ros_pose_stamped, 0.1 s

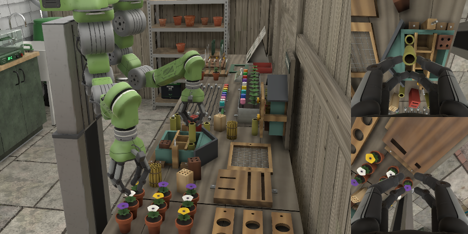R 293 -574 208, 1 1 -100, -71 -70 -1, 20, tips 19 -18 147, 18 18 147, -18 18 146, -18 -18 147. L 380 30 170, -1 0 -100, -100 1 1, 24, tips 18 20 146, 18 -20 146, -18 -7 142, -18 7 142. Base. Camera 609 -1493 771, -18 92 -35, 98 18 -3
right_pose: {position: {x: 0.2927, y: -0.5736, z: 0.2077}, orientation: {x: -0.923, y: 0.384, z: -0.002, w: 0.004}}
right_gripper: {position: 0.0198}
right_thumb: {thumb_x: 0.0188, thumb_y: -0.0181, thumb_z: 0.1468}
right_index: {index_x: 0.0184, index_y: 0.0177, index_z: 0.1465}
right_middle: {middle_x: -0.0184, middle_y: 0.0178, middle_z: 0.1465}
right_ring: {ring_x: -0.0184, ring_y: -0.0179, ring_z: 0.1466}
left_pose: {position: {x: 0.3804, y: 0.0299, z: 0.1695}, orientation: {x: 0.704, y: -0.710, z: -0.004, w: 0.006}}
left_gripper: {position: 0.0237}
left_thumb: {thumb_x: 0.0184, thumb_y: 0.0197, thumb_z: 0.1464}
left_index: {index_x: 0.0184, index_y: -0.0200, index_z: 0.1459}
left_middle: {middle_x: -0.0184, middle_y: -0.0068, middle_z: 0.1419}
left_ring: {ring_x: -0.0184, ring_y: 0.0071, ring_z: 0.1418}
base: {forward: 0.0000, left: 0.0000, turn_left: 0.000}

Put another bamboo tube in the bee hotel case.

right_pose: {position: {x: 0.2925, y: -0.5734, z: 0.2077}, orientation: {x: -0.923, y: 0.384, z: -0.002, w: 0.004}}
right_gripper: {position: 0.0201}
right_thumb: {thumb_x: 0.0188, thumb_y: -0.0183, thumb_z: 0.1469}
right_index: {index_x: 0.0184, index_y: 0.0180, index_z: 0.1466}
right_middle: {middle_x: -0.0184, middle_y: 0.0181, middle_z: 0.1466}
right_ring: {ring_x: -0.0184, ring_y: -0.0184, ring_z: 0.1466}
left_pose: {position: {x: 0.3806, y: 0.0296, z: 0.1571}, orientation: {x: 0.704, y: -0.710, z: -0.002, w: 0.006}}
left_gripper: {position: 0.0088}
left_thumb: {thumb_x: 0.0184, thumb_y: 0.0092, thumb_z: 0.1423}
left_index: {index_x: 0.0184, index_y: -0.0037, index_z: 0.1404}
left_middle: {middle_x: -0.0184, middle_y: -0.0055, middle_z: 0.1406}
left_ring: {ring_x: -0.0184, ring_y: 0.0057, ring_z: 0.1407}
base: {forward: 0.0001, left: 0.0000, turn_left: 0.000}
